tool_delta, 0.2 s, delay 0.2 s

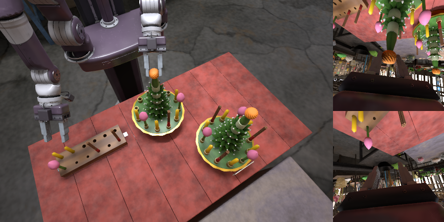R -399 593 203, -2 68 -74, 100 0 -2, 52. L -49 499 421, 3 69 -73, 100 -1 3, 36. Base. Camera 1662, 0 89 47, 100 0 0

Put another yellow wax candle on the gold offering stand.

R500500500 L499500500500499500520 B500500500
